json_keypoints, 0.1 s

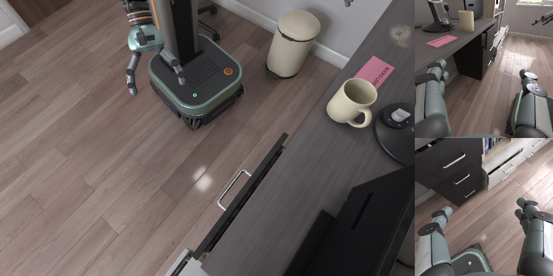R 335 -370 202, 61 -31 -73, -46 -89 -1, 116, tips 0 -68 146, 12 66 147, -12 66 147. L 414 270 206, 49 -82 -30, -86 -51 -1, 126, tips 0 75 145, 12 -74 147, -12 -74 147. Camera 731 -524 722, -32 27 -91, 65 76 -1
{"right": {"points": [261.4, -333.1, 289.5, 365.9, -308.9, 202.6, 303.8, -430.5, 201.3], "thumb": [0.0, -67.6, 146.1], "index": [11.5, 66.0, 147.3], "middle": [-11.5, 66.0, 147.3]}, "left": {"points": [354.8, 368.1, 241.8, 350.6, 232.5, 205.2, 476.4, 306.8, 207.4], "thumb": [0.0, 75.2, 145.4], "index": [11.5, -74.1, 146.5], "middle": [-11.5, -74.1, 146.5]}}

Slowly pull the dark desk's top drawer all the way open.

{"right": {"points": [270.0, -334.8, 289.1, 367.9, -313.9, 199.3, 320.9, -425.5, 204.0], "thumb": [0.0, -59.4, 145.0], "index": [11.5, 55.8, 146.2], "middle": [-11.5, 55.8, 146.2]}, "left": {"points": [354.8, 368.1, 241.6, 350.7, 232.5, 205.0, 476.5, 306.8, 207.2]}}
